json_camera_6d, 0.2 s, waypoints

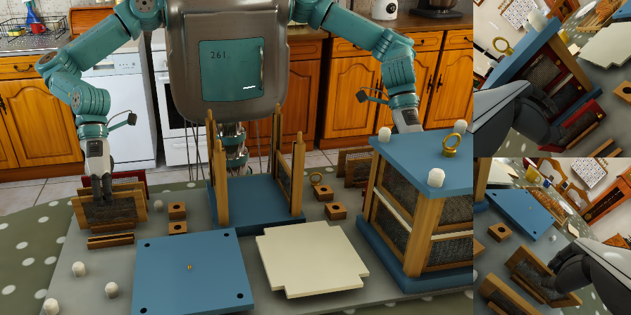R -292 92 871, 2 88 48, 17 47 -87, 5, tips 15 38 125, 21 58 125, 4 57 126. L 385 23 896, 3 88 48, -16 -47 87, 28, tips 15 -25 124, 21 -68 126, 4 -69 125. Base. Camera 591, -3 -88 -48
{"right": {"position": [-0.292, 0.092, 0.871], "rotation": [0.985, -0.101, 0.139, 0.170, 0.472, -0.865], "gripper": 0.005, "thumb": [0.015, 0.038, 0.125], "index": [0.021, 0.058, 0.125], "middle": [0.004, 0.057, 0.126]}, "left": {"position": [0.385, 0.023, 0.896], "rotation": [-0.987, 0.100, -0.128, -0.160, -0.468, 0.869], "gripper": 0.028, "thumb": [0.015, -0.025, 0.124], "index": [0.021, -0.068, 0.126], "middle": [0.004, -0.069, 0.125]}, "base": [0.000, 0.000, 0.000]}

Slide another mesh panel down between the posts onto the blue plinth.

{"right": {"position": [-0.284, 0.057, 0.852], "rotation": [0.985, -0.101, 0.138, 0.170, 0.472, -0.865], "gripper": 0.000, "thumb": [0.015, 0.043, 0.123], "index": [0.021, 0.056, 0.125], "middle": [0.004, 0.053, 0.124]}, "left": {"position": [0.386, 0.023, 0.897], "rotation": [-0.987, 0.100, -0.128, -0.160, -0.467, 0.869], "gripper": 0.029, "thumb": [0.015, -0.024, 0.124], "index": [0.021, -0.068, 0.126], "middle": [0.004, -0.069, 0.125]}, "base": [0.000, 0.000, 0.000]}
